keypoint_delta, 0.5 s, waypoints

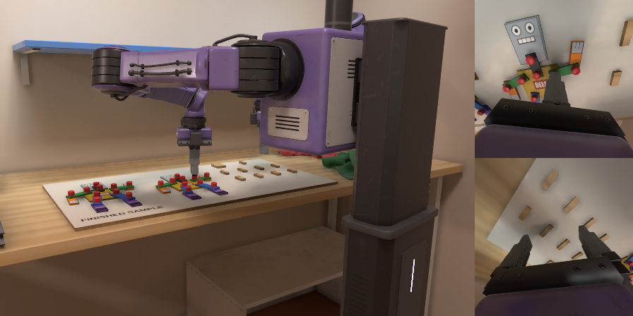R 90 235 1363, 0 100 0, -5 0 -100, 94. L -121 273 1195, 0 100 -1, 98 0 22, 0. Base. Camera 321, 0 19 98, 100 -1 0

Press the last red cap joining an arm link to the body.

R500500500 L500518499499500500499500500 B500500500
